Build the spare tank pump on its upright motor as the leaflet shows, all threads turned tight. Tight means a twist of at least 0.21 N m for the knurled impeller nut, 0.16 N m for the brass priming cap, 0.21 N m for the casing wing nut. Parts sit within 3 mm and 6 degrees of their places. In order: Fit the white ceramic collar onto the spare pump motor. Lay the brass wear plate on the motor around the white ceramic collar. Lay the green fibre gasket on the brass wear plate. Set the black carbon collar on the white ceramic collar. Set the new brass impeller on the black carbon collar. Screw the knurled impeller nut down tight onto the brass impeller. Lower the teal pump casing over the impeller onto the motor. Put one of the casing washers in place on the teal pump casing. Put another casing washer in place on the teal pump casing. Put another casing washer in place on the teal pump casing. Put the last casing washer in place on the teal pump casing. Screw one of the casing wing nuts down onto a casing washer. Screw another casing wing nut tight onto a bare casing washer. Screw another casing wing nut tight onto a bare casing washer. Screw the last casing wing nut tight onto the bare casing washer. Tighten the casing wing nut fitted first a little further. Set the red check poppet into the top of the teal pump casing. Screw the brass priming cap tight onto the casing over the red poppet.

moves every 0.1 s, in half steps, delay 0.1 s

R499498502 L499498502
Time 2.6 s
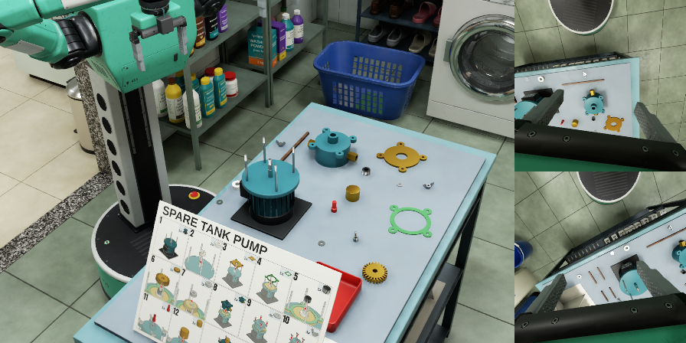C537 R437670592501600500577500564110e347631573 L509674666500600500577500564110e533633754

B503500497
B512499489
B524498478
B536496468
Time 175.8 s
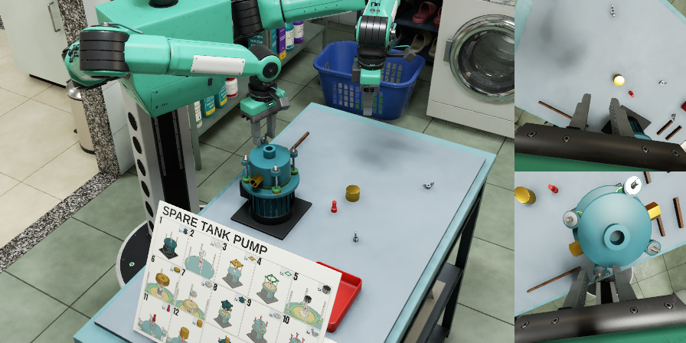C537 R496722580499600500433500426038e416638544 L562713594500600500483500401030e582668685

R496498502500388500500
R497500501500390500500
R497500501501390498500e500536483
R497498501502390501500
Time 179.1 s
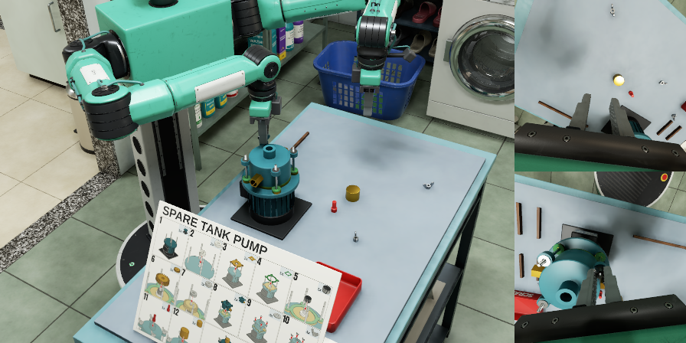C537 R496722580500600501526499596012e416667532 L562713594500600500483500401030e582668685

R497500501500608500500
R497500501500608500500e500474507
R497500501499610502500
R497500501497610501500
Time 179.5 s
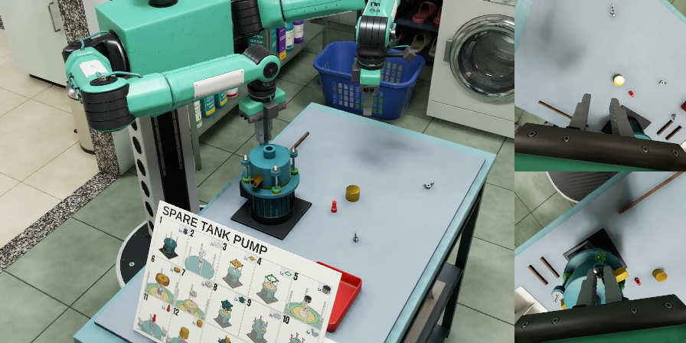C537 R496722580501600501587499550012e415662533 L562713594500600500483500401030e582668685

R497498501498608499500
R497498501500608500500
R497498501500608500500e502476508
R497498501498610499500
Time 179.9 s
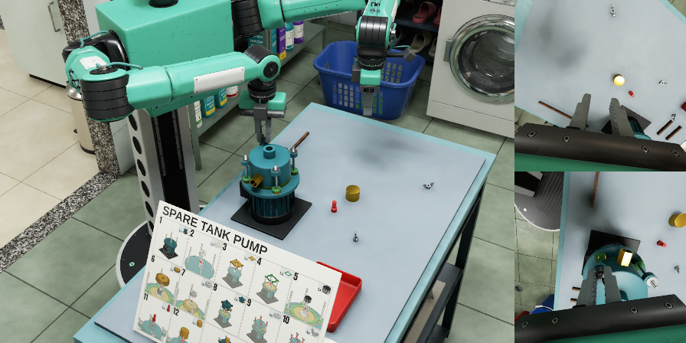C537 R496722580500600500596500474012e415658535 L562713594500600500483500401030e582668685

R497498501498610499500
R497498501498608499500e501470513
R497498501500608500500
R497500501500610500500
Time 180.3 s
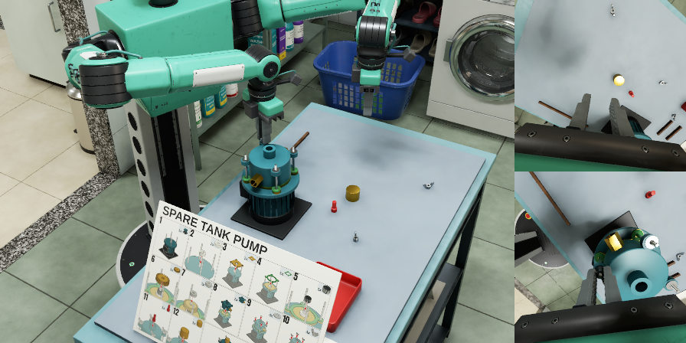C537 R496722580500600500549500413012e415651537 L562713594500600500483500401030e582668685

R497500501499610502500
R496500499499608502500e505468518
R496500499497608501500
R494500501497608501500
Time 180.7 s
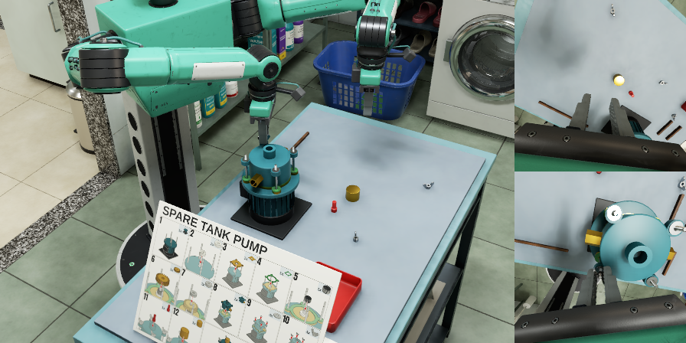C537 R496722580499600500473500404012e416645540 L562713594500600500483500401030e582668685

R494500501498608499500
R496500502500608500500e506464523
R494500501499608502500
R494500501499610502500
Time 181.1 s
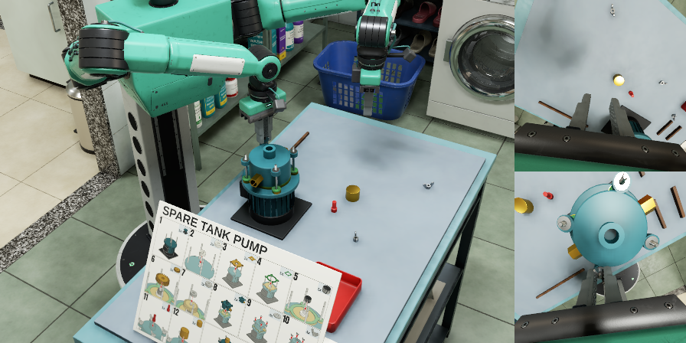C537 R496722580500600500413500451012e416637544 L562713594500600500483500401030e582668685

R494500501499610502500
R494500501499608502500
R494500501499608502500
R494500501499608502500
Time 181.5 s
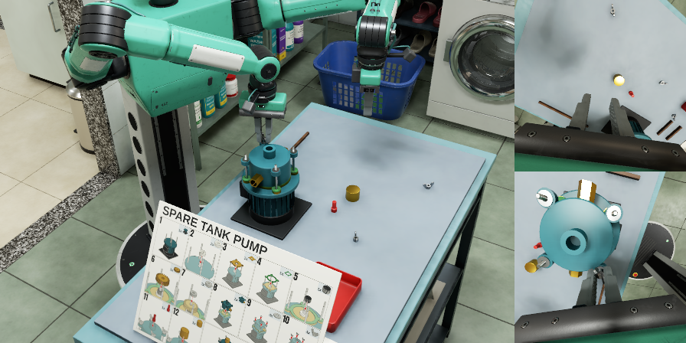C537 R496722580500600501404500528012e416629550 L562713594500600500483500401030e582668685

R494500501499600502520e514460543
R494498501499564502500
R494498501499526502500
R497498501
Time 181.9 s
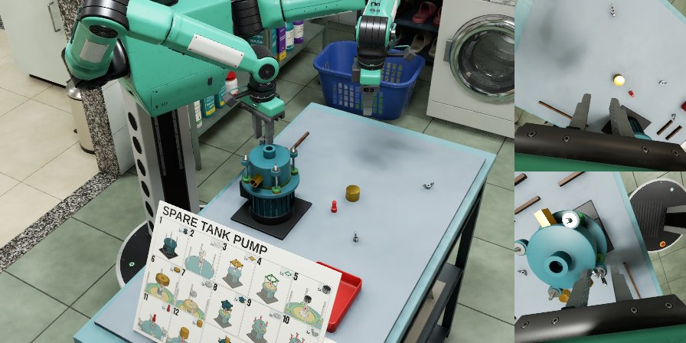C537 R496722581500600501435499576032e418621558 L562713594500600500483500401030e582668685

hold
hold
hold
R498470499500498500500
R500444493500492500500
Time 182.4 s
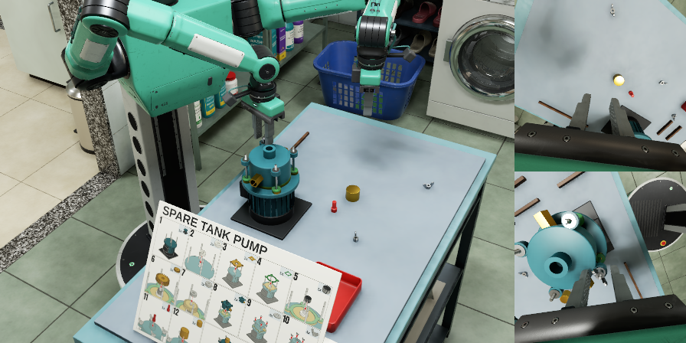C537 R496723580500600501435499576032e418621559 L562713594500600500483500401030e582668685

R505430467501472498500
R511434442500450500500
R517452415500430500500
R521478403500418500500
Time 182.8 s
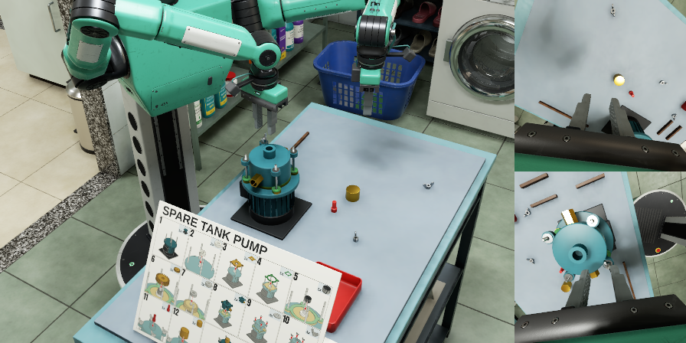C537 R498710574500600501422499562032e413621555 L562713595500600500483500401030e582667685

R523504397500412500500
R524518398500410500500
R522534398500410500500
R522548398501410498500
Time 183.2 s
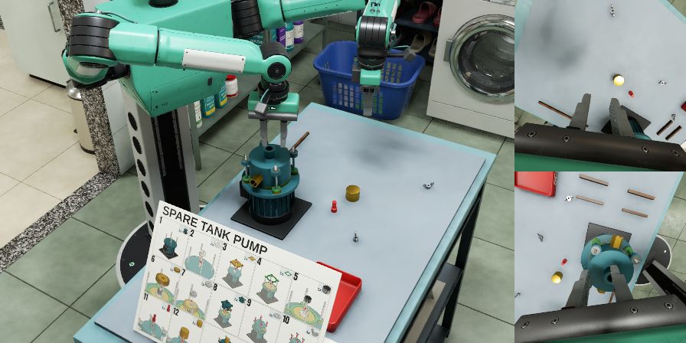C537 R503709553499600501400499505032e412634545 L562713594500600500483500401030e582668685

R521562403501414498500
R520574407498418499500
R520588419498426499500
R517598429499434497500e533578487
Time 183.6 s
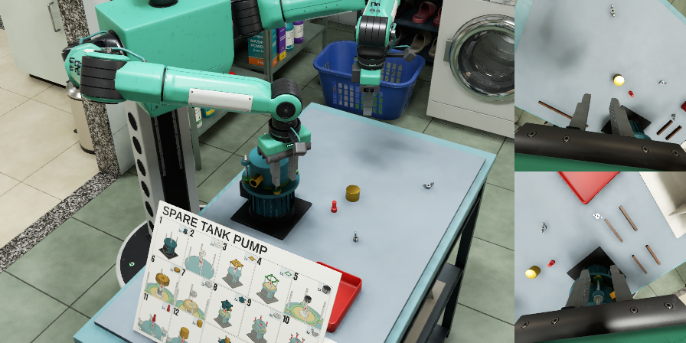C537 R508721532499600501416499446032e416651537 L562713594500600500483500401030e582668685

R513606443499446497500
R509608455498458499500
R505604472498472499500
R503590485498484499500
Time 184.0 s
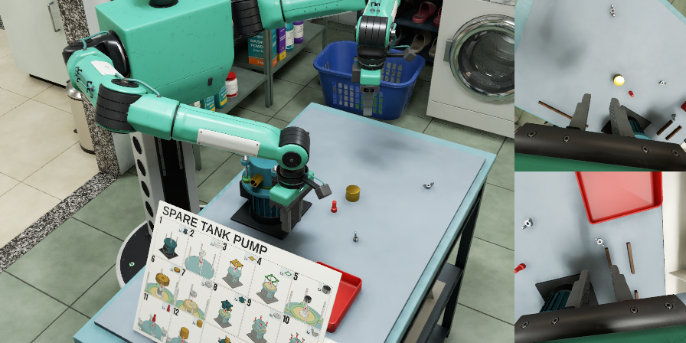C537 R511743519499600500443499418032e422667535 L562713594500600500483500401030e582668685

R501566496
R498544499499498497500
R497520501
R497506501
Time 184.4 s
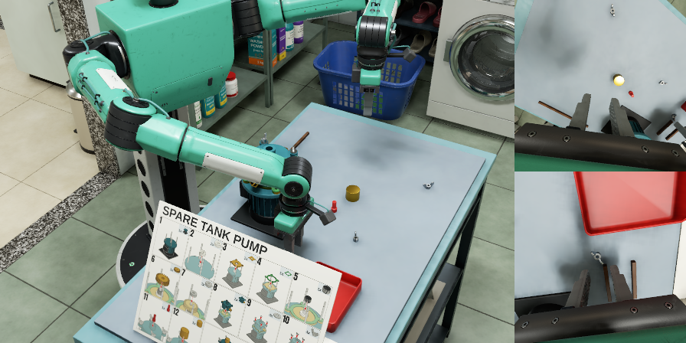C537 R512758516499600500450499414032e424676534 L562713594500600500483500401030e582668685

hold
hold
R499490502500486500500
R502484501500468500500
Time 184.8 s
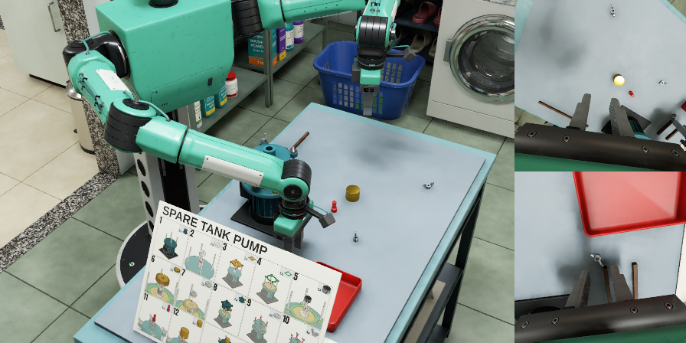C537 R512759516500600500450500414032e424677534 L562713594500600500483500401030e582668685

R506480499500450500500
R508484498500440500500
R508492498500442500500
R506502499500452500500
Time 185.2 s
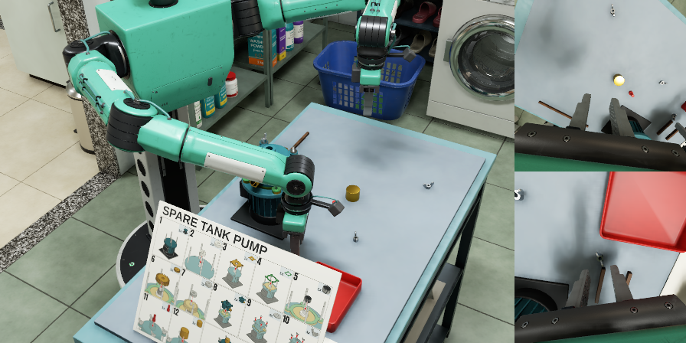C537 R514756516499600499485499401032e425677535 L562713594500600500483500401030e582668685

R502512501500468500500
R499520502500484500500
R497532501
R497542501
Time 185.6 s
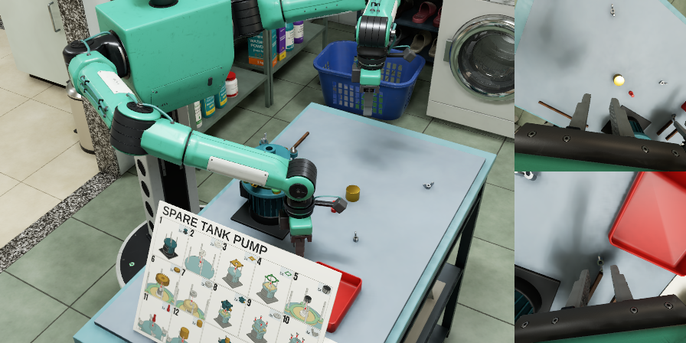C537 R514759516499600499505499400032e426679535 L562713594500600500483500401030e582668685

R497544501
R497540501
R497530501
R496522502501500498475
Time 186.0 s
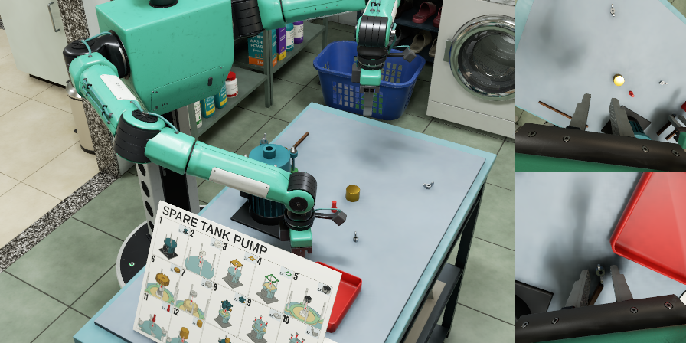C537 R515768516499600499505499400032e428685536 L562713594500600500483500401030e582668685

R496512502
hold
hold
hold
hold
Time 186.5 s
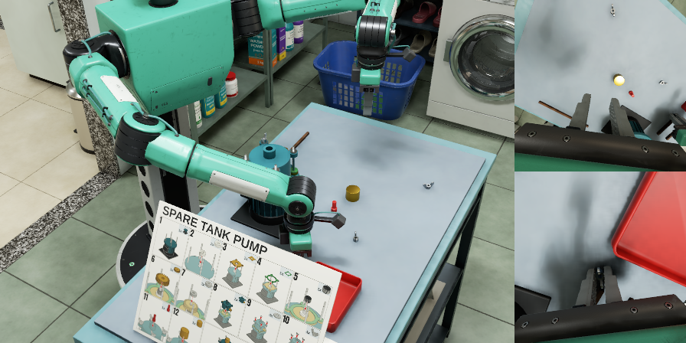C537 R515770516500600500505500400013e428687536 L562713594500600500483500401030e582668685

R497478501
R497450501500496500500e502470501
R495414504498488499500
R492394512500476500500
R492384519500458500500
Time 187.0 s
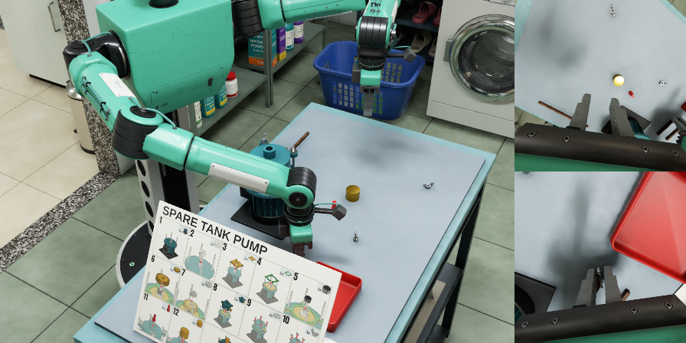C537 R514761516500600499509499400013e426680535 L562713594500600500483500401030e582668685

R491390523502442501500
R489402526502432501500
R488416528500426500500
R487428530500424500500
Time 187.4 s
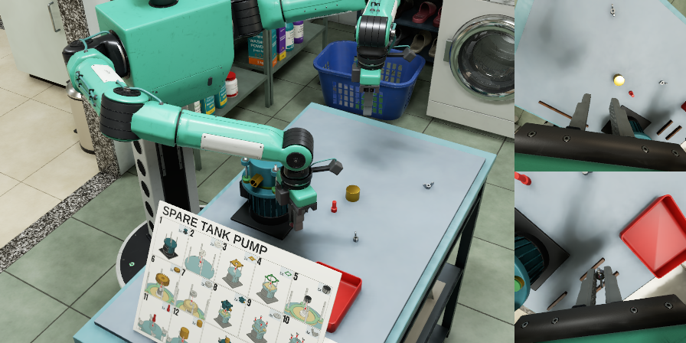C537 R513739521500600499546500411013e422669534 L562713594500600500483500401030e582668685

R487438530502424501500
R487446533503424499500
R488452531501422498500e490480500
R487458530500422500500
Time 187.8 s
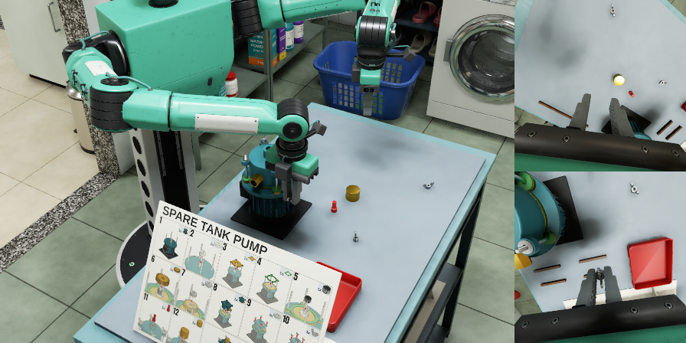C537 R511725527500600499586499449013e418663534 L562713594500600500483500401030e582668685

R487460530500424500500
R487464533502424501500
R487468530502424501500
R487472530500422500500
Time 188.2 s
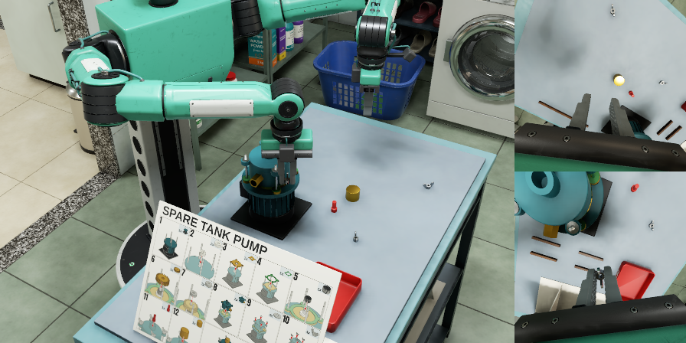C537 R509717533501600500600499503013e415660534 L562713594500600500483500401030e582668685

R487474530500422500500
R486476531502422501500
R487478533502422501500e497498501
R488484531501424498500e496498499
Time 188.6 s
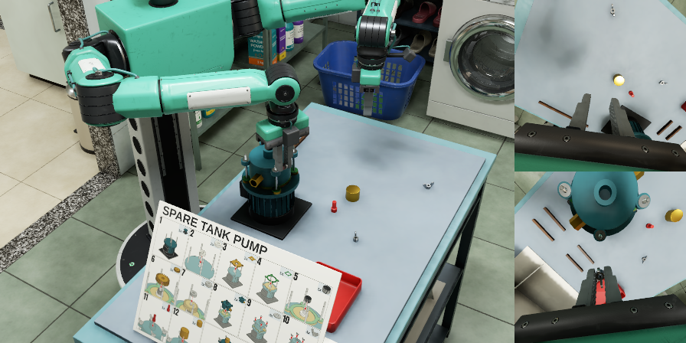C537 R507713539501600500587500550013e413659533 L562713594500600500483500401030e582668685

R488486531501424498500
R486490531500424500500
R487494530502424501500
R486502527502432501500
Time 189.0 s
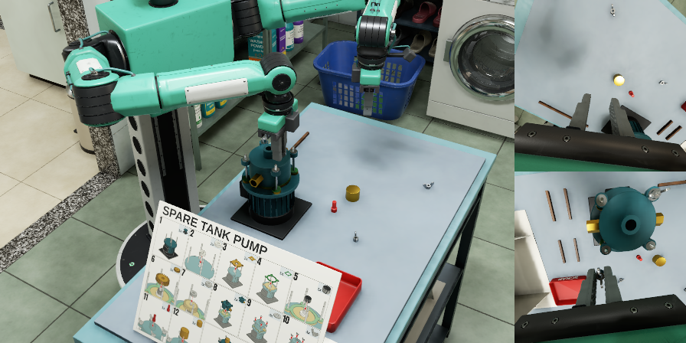C537 R505709546501600500541499591013e412659533 L562713594500600500483500401030e582668685

R490512522500444500500
R493520514500466500500
R495522507500486500500
R496516502500496500500
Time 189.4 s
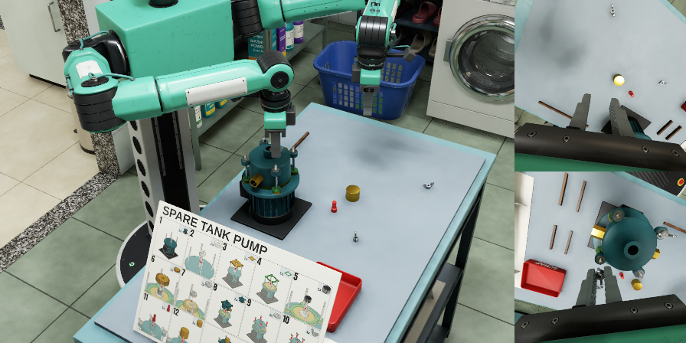C537 R503712551500600501501499600013e412662532 L562713594500600500483500401030e582668685

hold
hold
hold
R496512499
R494524498
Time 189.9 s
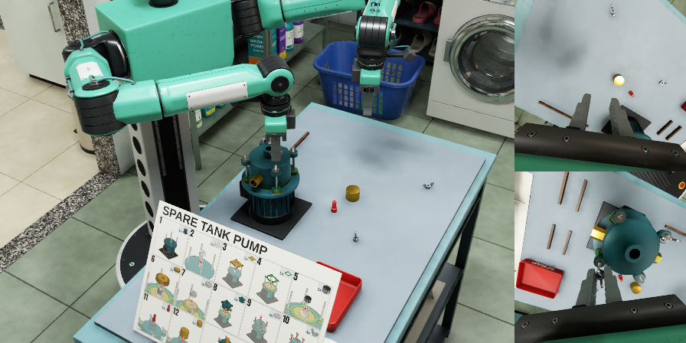C537 R503714551500600501500499600013e412663532 L562713594500600500483500401030e582668685

R494526498
R497518501
R498514503
R498510503e500502500
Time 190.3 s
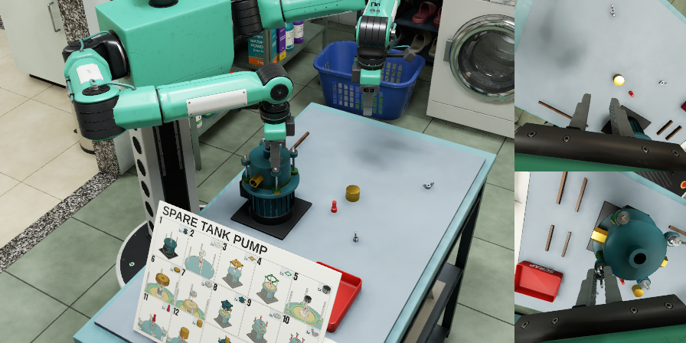C537 R502719550500600501500499600013e411666531 L562713594500600500483500401030e582668685

R497506501
hold
hold
hold
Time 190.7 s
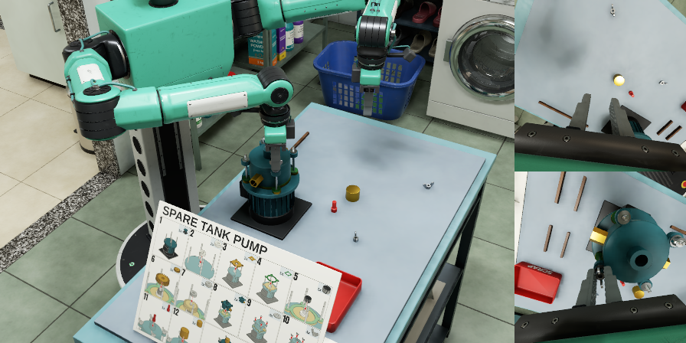C537 R503721551500600501500499600013e411666531 L562713594500600500483500401030e582668685

R497504501
R496510502500506500500
R497510501500544500500
R497502501498584499500
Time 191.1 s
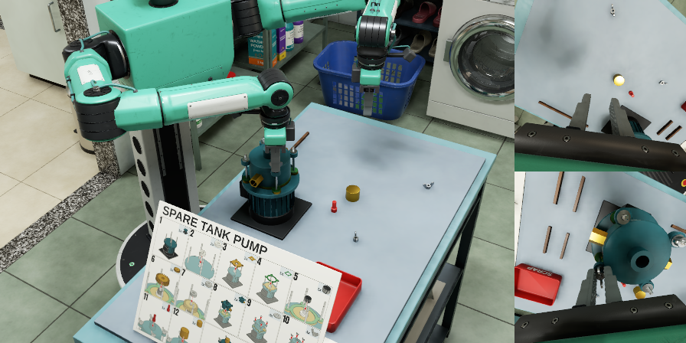C537 R503722551500600501505499600013e412667531 L562713594500600500483500401030e582668685

R497500501498606499500e501488503
R497500501500612500500
R497500501500612500500
R496500499498610499500e501480506
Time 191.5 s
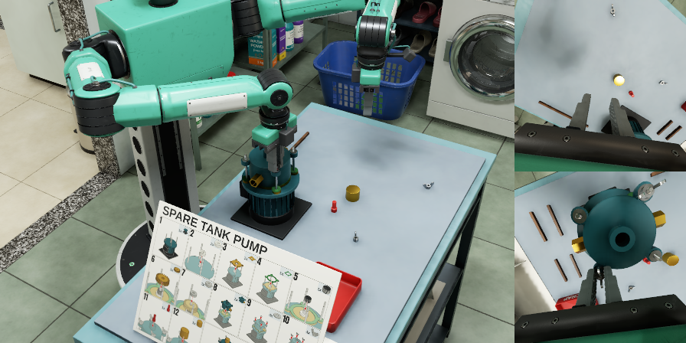C537 R503722551500600500572500569013e411664531 L562713594500600500483500401030e582668685

R496500499498610499500
R496500499500612500500
R496500499500612500500
R496500499499610502500e504480508
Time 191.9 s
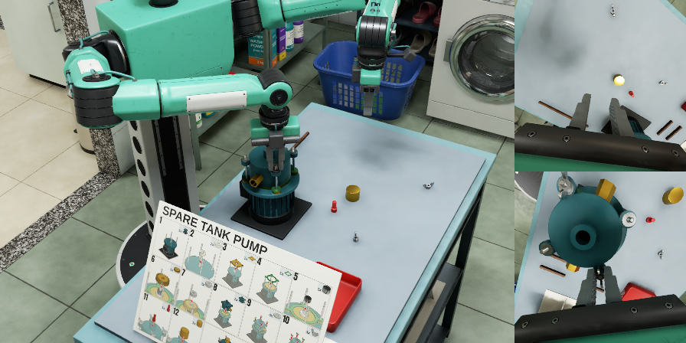C537 R503722551501600500600499496013e411660532 L562713594500600500483500401030e582668685

R496500499499610502500
R496500499497612501500
R496500499497612501500e506480509
R494500498500610500500
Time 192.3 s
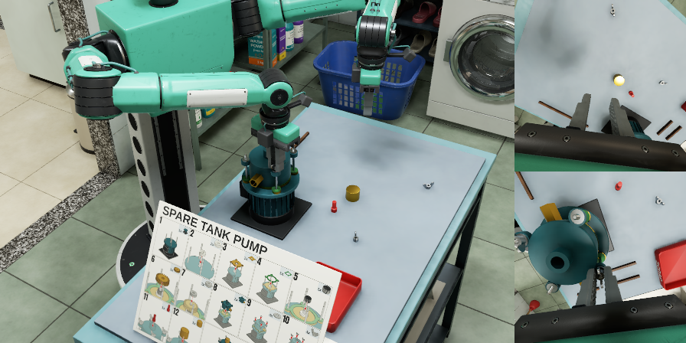C537 R503722551500600499567499426013e412656534 L562713594500600500483500401030e582668685

R494500498500610500500e506476512
R494500498499610502500
R496500499497612501500
R496500499497612501500
